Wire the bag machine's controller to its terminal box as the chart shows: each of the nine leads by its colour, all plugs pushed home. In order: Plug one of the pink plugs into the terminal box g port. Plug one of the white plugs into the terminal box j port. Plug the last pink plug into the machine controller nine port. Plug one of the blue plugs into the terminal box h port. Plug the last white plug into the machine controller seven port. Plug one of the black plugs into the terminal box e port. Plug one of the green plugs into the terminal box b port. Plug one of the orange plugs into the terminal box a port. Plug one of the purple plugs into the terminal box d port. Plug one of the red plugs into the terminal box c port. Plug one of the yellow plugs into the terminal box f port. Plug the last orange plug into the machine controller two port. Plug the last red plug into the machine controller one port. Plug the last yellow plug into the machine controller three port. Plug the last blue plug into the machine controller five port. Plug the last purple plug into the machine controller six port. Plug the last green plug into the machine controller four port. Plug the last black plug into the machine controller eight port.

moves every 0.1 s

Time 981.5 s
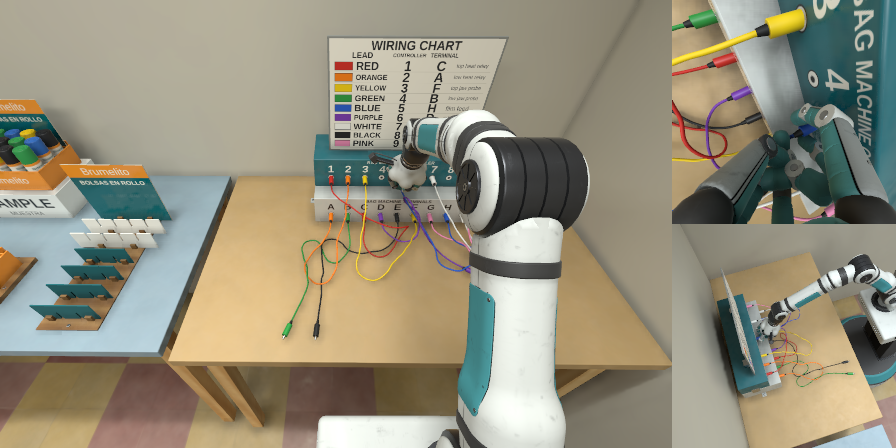C545 R549648432501593538595488527026t500525606i526491647m515522648r504489625l523509579e547552313 E500545

R500497498t500503494m501501499
R500489492
R501480484498500500500t500503494
R503476472494500500500
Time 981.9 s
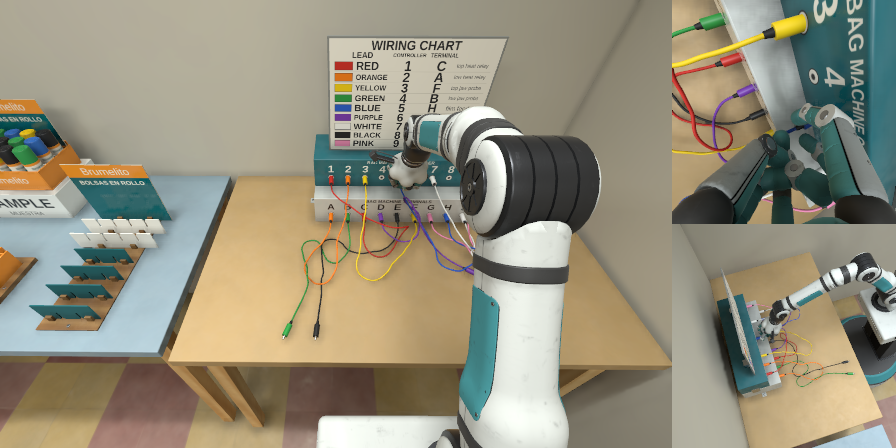C545 R548644428501593537595488528027t500525606i526491647m516523647r505489625l523509579e547550309 E500545

R507477462491500500500
R515482456492500500500
R524487453494500500500
R530490454
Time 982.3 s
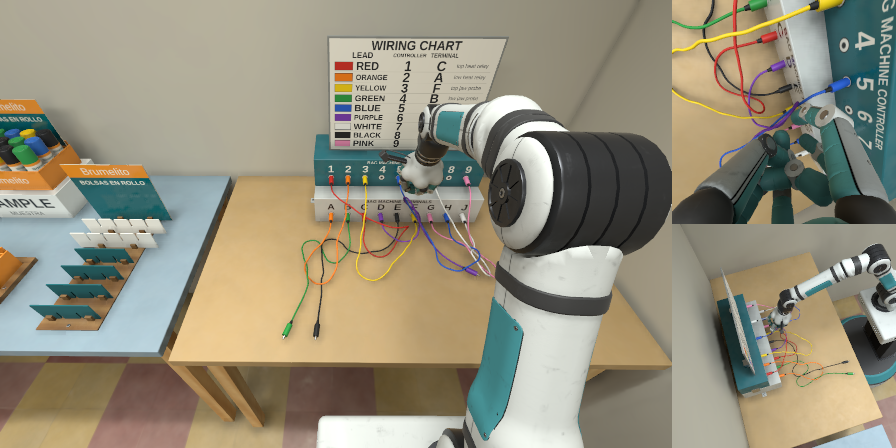C545 R554636410501596527595491529027t500525606i526491647m516523647r504489625l523509579e548542297 E500545

R533493456497500500500
R537497458t500503494
R540501461498500500500
R543504465498500500500t500503494
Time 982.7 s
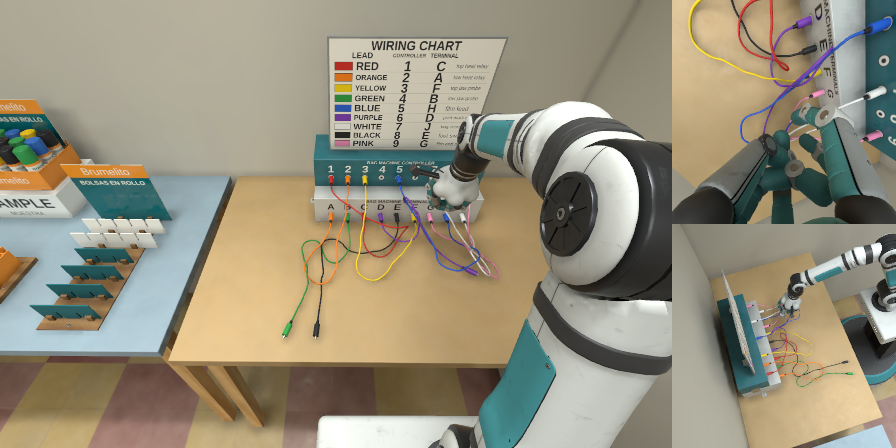C545 R569635392500597525595492529027t500525606i526491647m516523647r505489625l523509579e551537283 E500545

R544507468498500500500
R545508469498500500500
R545508470498500500500
R541508472
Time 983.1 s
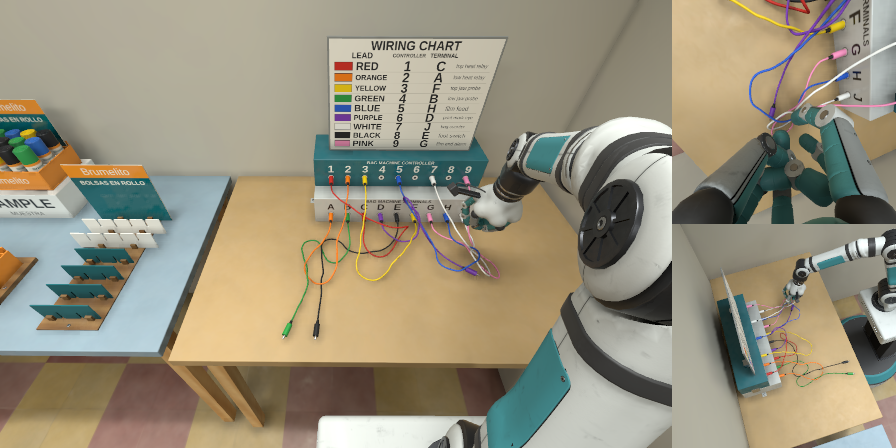C545 R589638379500597523595494529027t500524607i526491647m516523647r505489624l524509579e554536278 E500545

R534506476498501499500
R525504482
R518503488
R509502494
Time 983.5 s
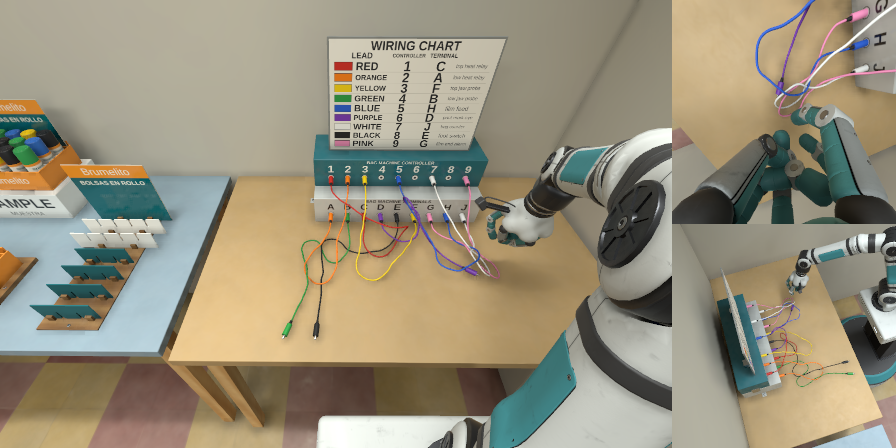C545 R600641371500598521596494529027t500525606i526491647m516523647r505489625l523509579e556536277 E500545

R503500497
R500499499
hold
hold
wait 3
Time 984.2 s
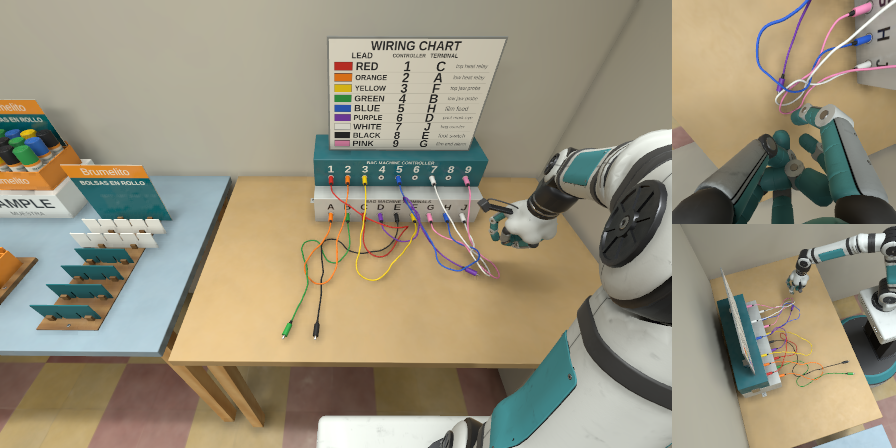C545 R601641370501598521596493529027t500525605i526491647m516523647r504489625l523509579e556536277 E500545

R499500500500491500500
R498500500500482500500
R498500501500474500500
R498500502500468500500
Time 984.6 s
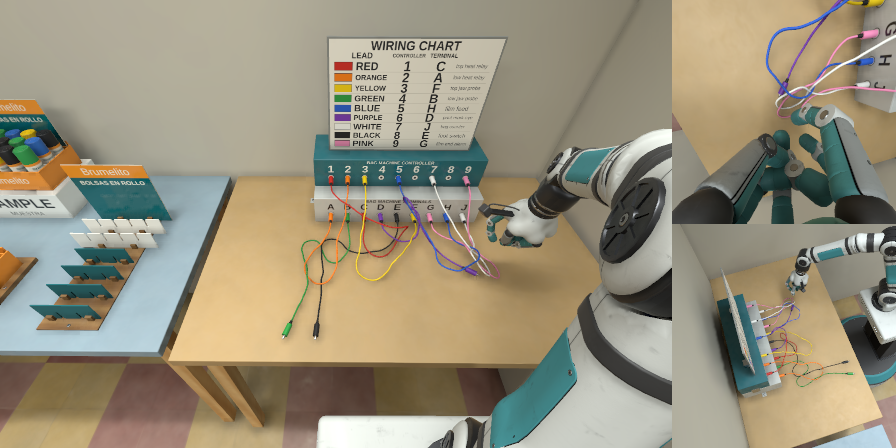C545 R600641371496598520586493551027t500525606i526491647m516523647r505489625l523509579e557536278 E500545

R497501502499465500500
R496501503499464500500
R496500503500463500500
R495500504500463500500
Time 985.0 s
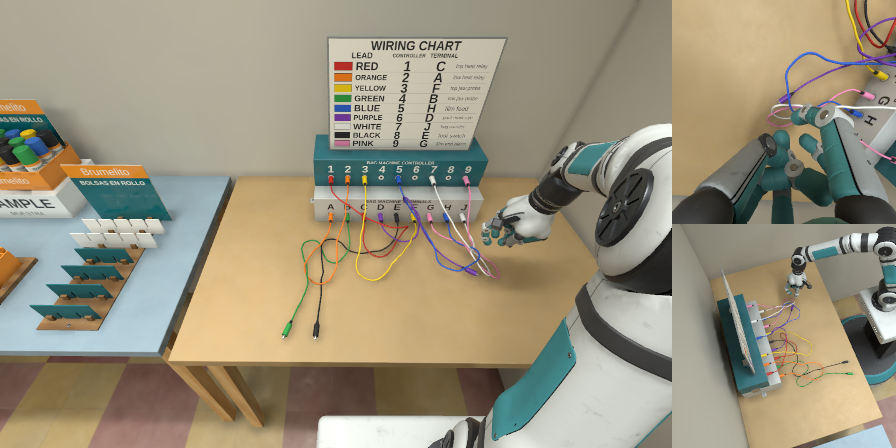C545 R598642372486598514547494588027t500524606i526491647m516523647r505489625l523509579e560538283 E500545

R495500504500464500500
R494501504500464500500
R494501505500463500500
R493501505500463500500
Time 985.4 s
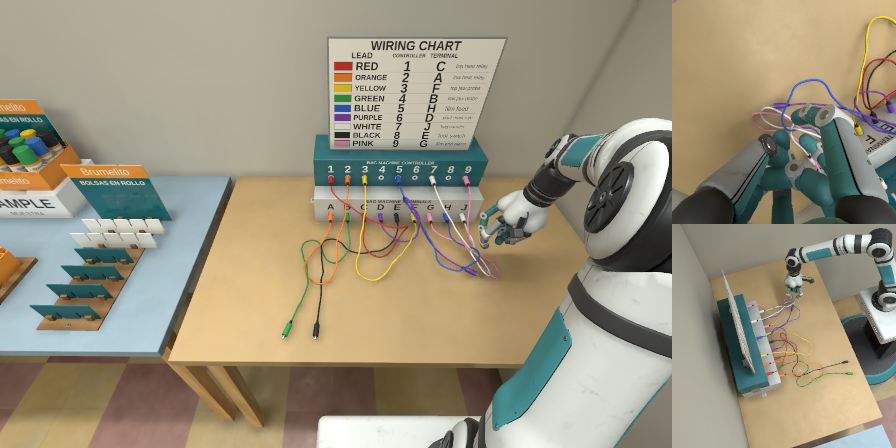C545 R596642374481598505492494600027t500525606i526491647m516523647r505489625l523509579e563541289 E500545

R492501505500464499500
R492500505500464499500
R490501506500464500500
R490501507500464500500
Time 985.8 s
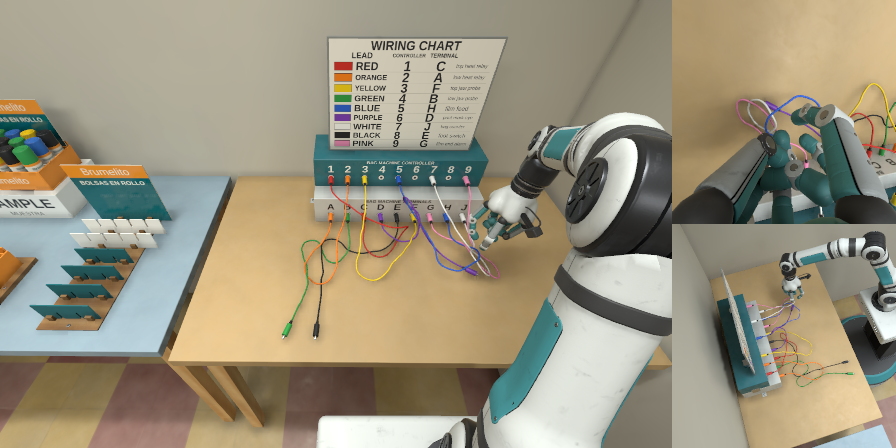C545 R592643377482598494441494581027t500524607i526491647m516523647r505489624l524509579e563543295 E500545

R490502507500463500500
R489502507501463500500
R488503507501464499500
R488502507501464499500
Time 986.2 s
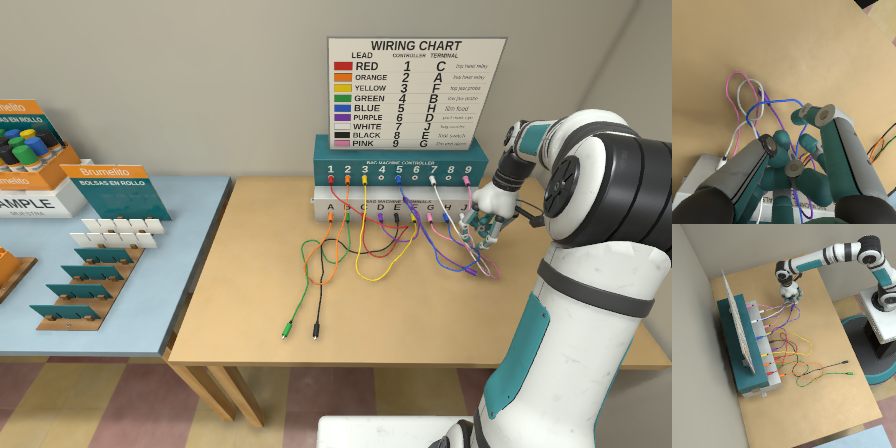C545 R587644380488598486407494537027t500525606i526491647m516523647r505489625l523509579e561545300 E500545

R488502507500464500500
R488503506500464500500
R487503505501464500500
R487502505501464500500
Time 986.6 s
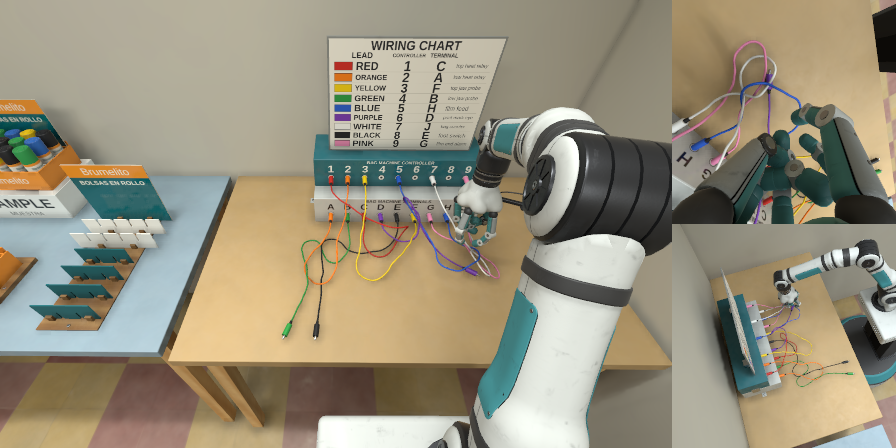C545 R582646383498598482402494482027t500524607i526491647m516523647r505489624l524509579e558546303 E500545

R488502504501464500500
R488504504500464500500
R488508502500465500500
R490512501501466500500
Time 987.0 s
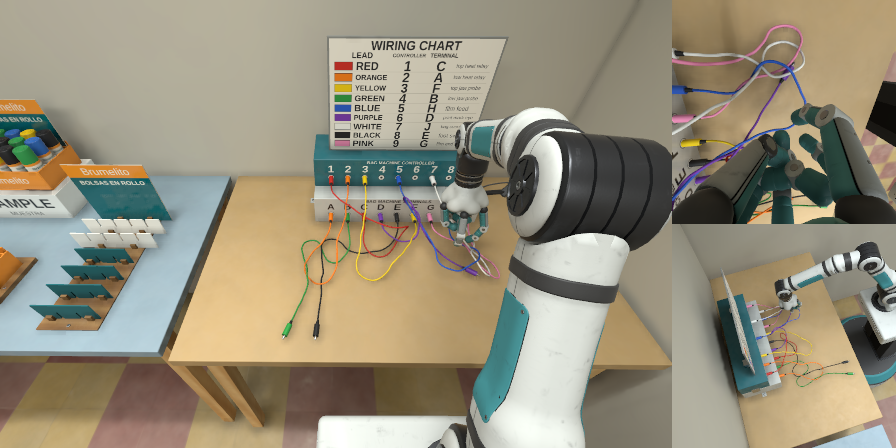C545 R577648385507598483426494433027t500525605i526491647m516523647r505489625l523509579e555546303 E500545

R494517500501471500500
R497521499500478500500
R498520498500485500500
R499514498500490500500
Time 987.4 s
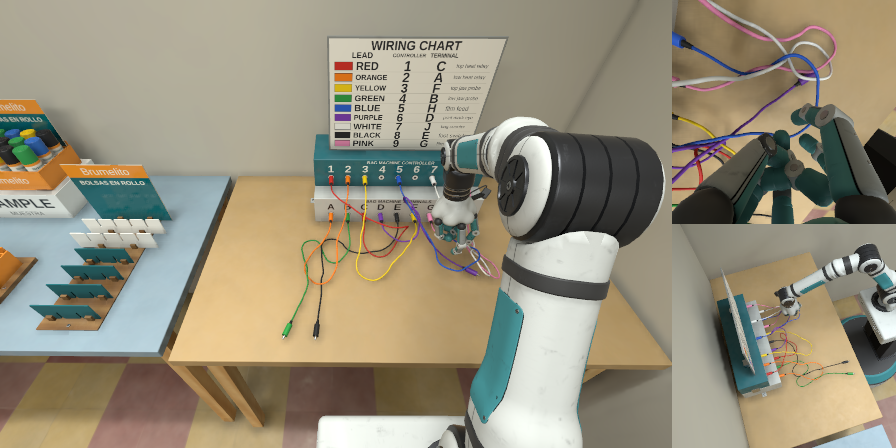C545 R575657385512598487454494412027t500524607i526491647m516523647r505489625l523509579e553547305 E500545

R500507498500495500500
hold
hold
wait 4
Ri499501500m499499500
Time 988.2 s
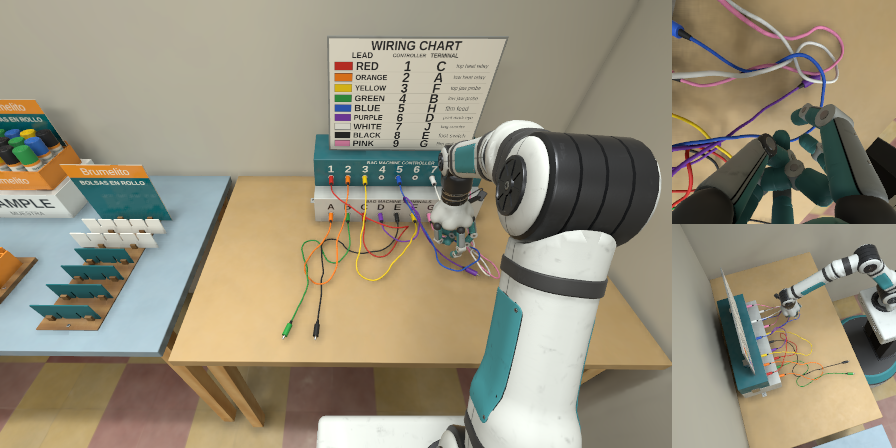C545 R575659385513598488457494410027t500524607i526491647m516522647r505489624l524509579e553547305 E500545

hold
hold
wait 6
R505502502501494501500
R509506506501489501500
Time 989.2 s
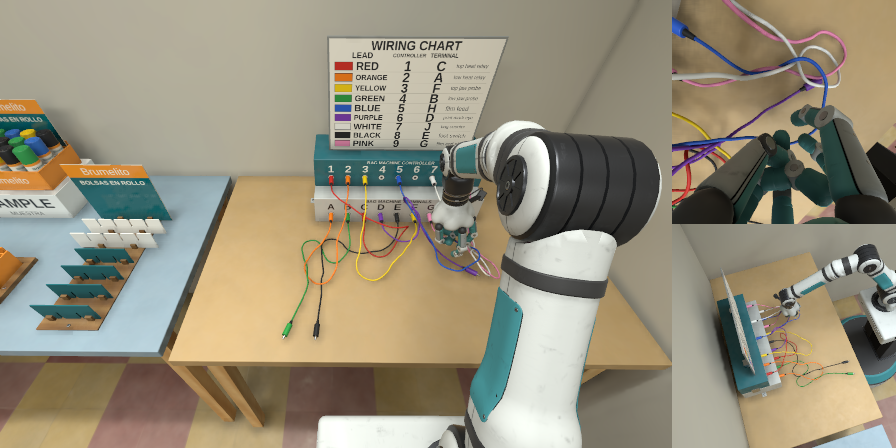C545 R576660386513599489463495407026t500524607i526492647m515522647r505489625l524509579e553547305 E500545

R510511506500489500500
R507515505500492500500
R504518502500496500500
R501520500
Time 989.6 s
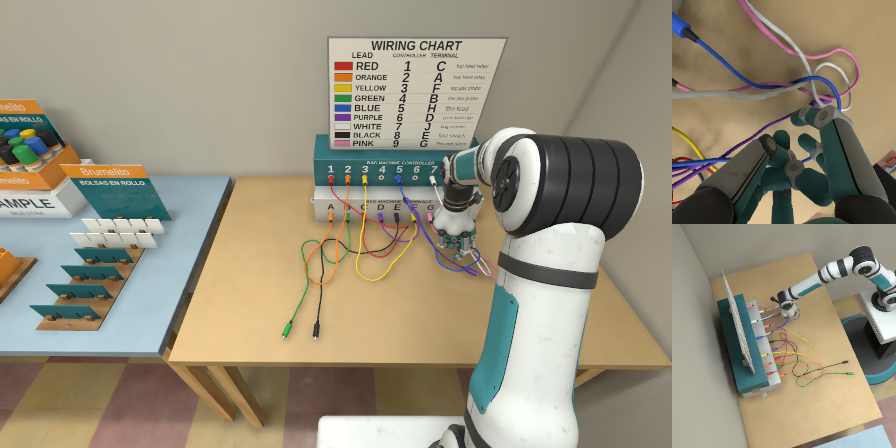C545 R579667388514599490472494404026t500525605i526492647m515522647r505489625l523509579e555550309 E500545

R500521498
R500520499
R501517499
R501513499
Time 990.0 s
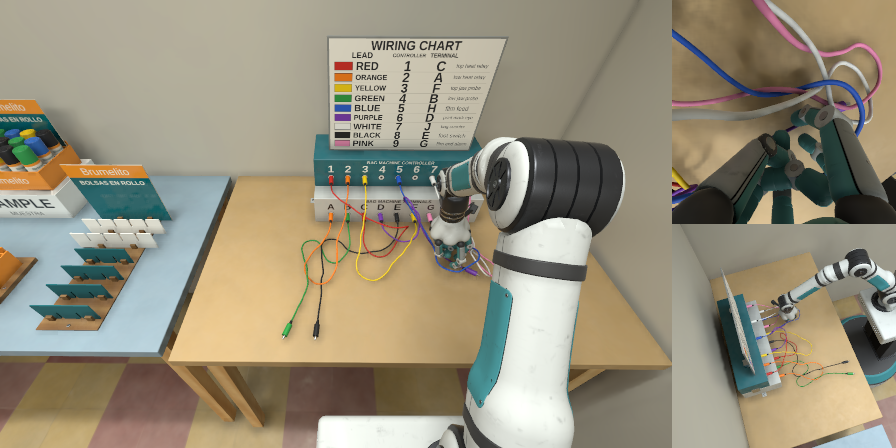C545 R579675388514598490472494404026t500524606i526492647m515522647r505489625l523509579e555553313 E500545

R500507499
hold
hold
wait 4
R501500499
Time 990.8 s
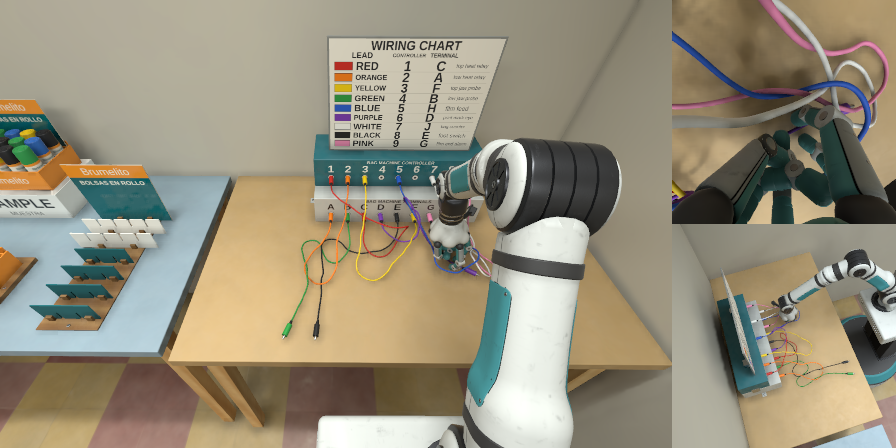C545 R579677388514599490472495404026t500525606i526492647m515522647r505489625l523509579e556554314 E500545

R501501499
hold
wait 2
Ri494502501m496494500
hold
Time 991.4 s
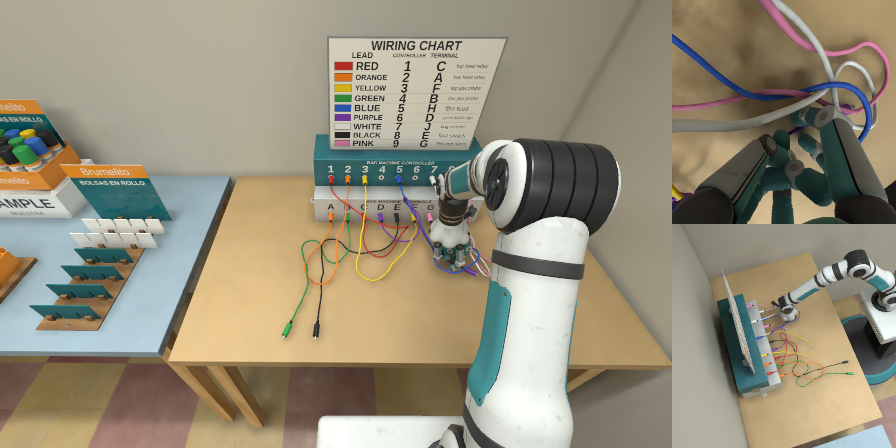C545 R579677388514599490472494404026t500525605i525492647m515521647r505489625l523509579e556554314 E500545

Ri494502500
Ri494502500m496495500
Ri494502500m496495500
Ri494502500m496495500
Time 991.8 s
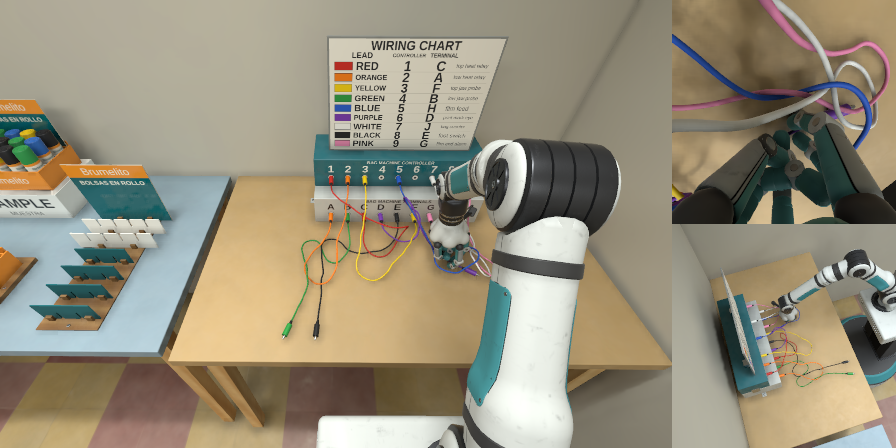C545 R579677388514599490472494404021t500525606i518494648m510515647r505489625l523509579e556554314 E500545

Ri494502500m496494500
Ri494502499m496494499
Ri494502499
Ri494503499m497495499
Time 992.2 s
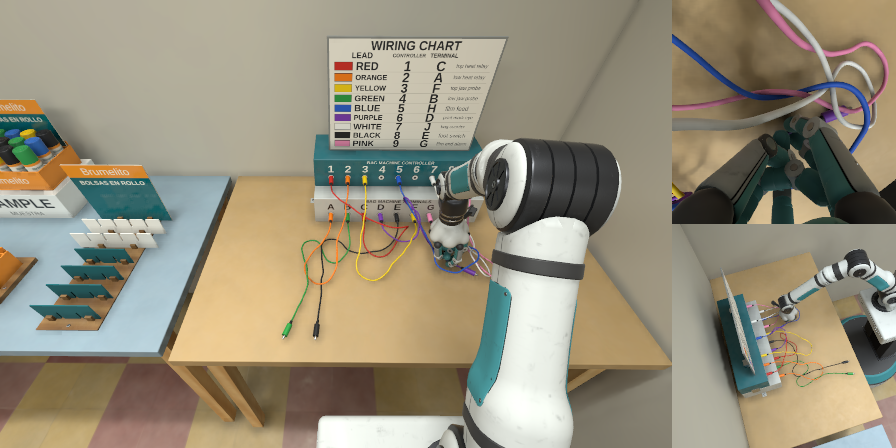C545 R579677388514599490472495404017t500525605i513494648m506511648r504489625l523509579e556554314 E500545

Rt500503494i495505499r508494488
Rt500503494i494506499
R499500499i492508497
R497494501t500503494i489509493
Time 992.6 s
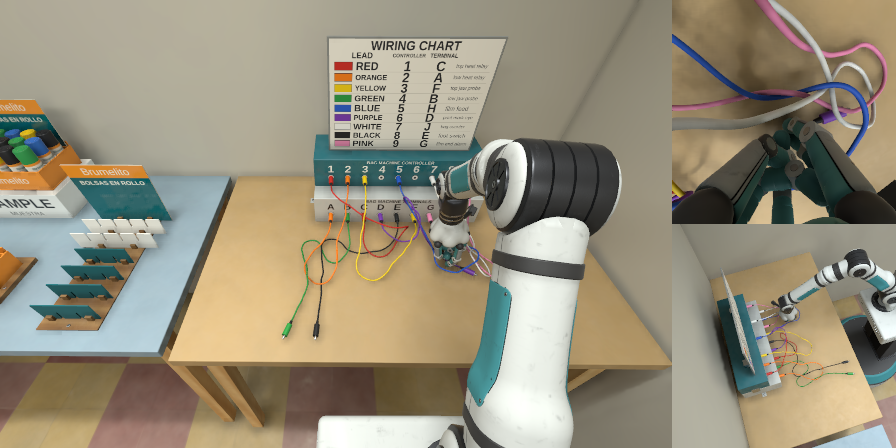C545 R579677388514598490472495404016t500525605i511496650m504511649r505489625l523510579e555554314 E500545

R495486503t500503495i491509494
R494480504i497504497
R494478503500502500500t500504494i499501498
R495478503500505500500t500503494i499501498r508494488
